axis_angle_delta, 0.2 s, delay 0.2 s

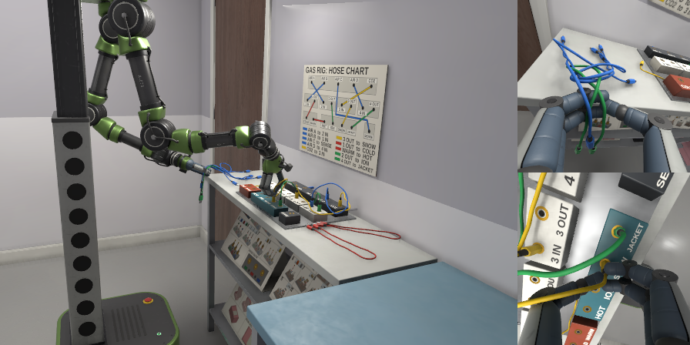R 522 -400 906, 2 -5 -100, -90 -43 0, 0, tips 0 -7 126, 12 9 130, -12 4 128. L 427 38 890, 90 -17 -40, -10 -98 19, 0, tips 0 3 129, 12 -2 131, -12 -3 130. Base. Camera -108 -1627 1334, 41 88 -24, 91 -41 3

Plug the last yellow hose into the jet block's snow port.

right position: -1.5 0.6 3.8; rotation: 0.22 -0.95 -0.22 0.2; gripper: 1.8; thumb: 0.0 -1.1 0.4; index: 0.0 1.1 0.1; middle: 0.0 1.3 0.2
left position: -0.1 0.0 0.0; thumb: 0.0 -0.6 -0.4; index: 0.0 0.5 -0.3; middle: 0.0 0.5 -0.3
base: 0.0 0.0 0.0
